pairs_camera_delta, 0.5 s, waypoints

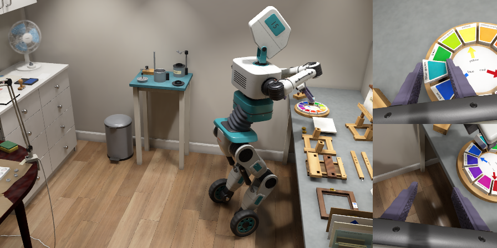R 664 -200 2814, 41 47 78, 76 31 -58, 70. L 918 -188 2898, 64 69 33, -18 55 -81, 47. Base. Camera 1958, 1 -89 -45

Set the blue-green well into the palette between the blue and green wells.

R: position x=+0 y=+0 z=+0 | L: position x=+0 y=+20 z=+5 rotation rx=-0.5 ry=+0.1 rz=+0.0 grip=-10 | base forward=+0 left=+0 turn_left=+0.0
